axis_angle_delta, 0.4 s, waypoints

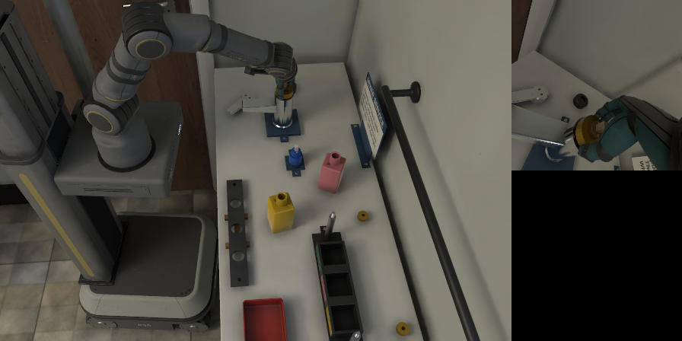R 470 190 140, 1 -1 -100, 32 95 -1, 41, tips 12 13 105, 17 67 105, 3 65 105. Base. Camera 428 -743 1007, -2 60 -80, 100 4 0

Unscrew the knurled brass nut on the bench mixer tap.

position: -0.1 0.2 0.0; rotation: 0.01 0.01 1.00 59.1; gripper: 2.7; thumb: 0.3 2.2 -0.4; index: 0.0 -1.3 -0.2; middle: 0.1 -0.8 -0.2
base: 0.0 0.0 0.0
